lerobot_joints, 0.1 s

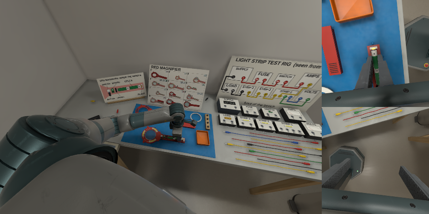R joints -15 124 15 121 -62 72 -145, 449 -426 431, 0 0 -100, 0 -100 0, 128. L joints 25 30 -46 115 -138 98 168, 476 140 30, 6 -14 -99, -92 -39 0, 13. Torso joints 897. Base. Head 33 50. Camera 118 42 755, 54 35 -77, 55 -84 0
{"right_j1.pos": -14.8, "right_j2.pos": 123.9, "right_j3.pos": 15.2, "right_j4.pos": 120.7, "right_j5.pos": -62.1, "right_j6.pos": 72.1, "right_j7.pos": -144.8, "right_grip.pos": 100, "left_j1.pos": 24.8, "left_j2.pos": 30.0, "left_j3.pos": -46.4, "left_j4.pos": 114.8, "left_j5.pos": -137.7, "left_j6.pos": 98.4, "left_j7.pos": 167.9, "left_grip.pos": 10, "t1.pos": 897.3, "forward.pos": 0.0, "left.pos": 0.0, "turn_left.pos": 0.0, "pan.pos": 33.2, "tilt.pos": 49.9}

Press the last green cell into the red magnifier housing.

{"right_j1.pos": -14.9, "right_j2.pos": 123.9, "right_j3.pos": 15.2, "right_j4.pos": 120.6, "right_j5.pos": -62.1, "right_j6.pos": 72.1, "right_j7.pos": -144.8, "right_grip.pos": 100, "left_j1.pos": 27.1, "left_j2.pos": 27.8, "left_j3.pos": -49.0, "left_j4.pos": 112.7, "left_j5.pos": -139.4, "left_j6.pos": 103.3, "left_j7.pos": 169.3, "left_grip.pos": 7, "t1.pos": 897.3, "forward.pos": 0.0, "left.pos": 0.0, "turn_left.pos": 0.0, "pan.pos": 33.1, "tilt.pos": 49.9}
